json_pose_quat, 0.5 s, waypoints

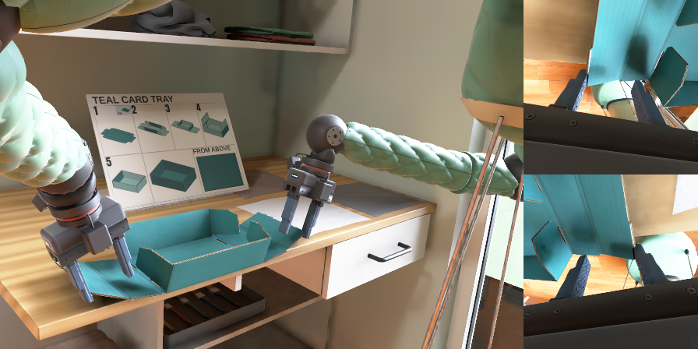R 503 -15 846, 4 33 -94, -11 -94 -33, 61. L 552 403 847, -4 -33 -94, -11 -94 33, 61. Base. Camera -84 812 1221, 62 -74 -25, -75 -65 7
{"right": {"position": [0.503, -0.015, 0.846], "rotation": [0.168, -0.984, 0.060, -0.011], "gripper": 0.061}, "left": {"position": [0.552, 0.403, 0.847], "rotation": [0.168, 0.984, -0.057, -0.010], "gripper": 0.061}, "base": [0.000, 0.000, 0.000]}

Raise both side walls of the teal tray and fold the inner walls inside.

{"right": {"position": [0.510, -0.011, 0.852], "rotation": [0.171, -0.983, 0.059, -0.011], "gripper": 0.060}, "left": {"position": [0.559, 0.398, 0.852], "rotation": [0.170, 0.984, -0.058, -0.010], "gripper": 0.060}}
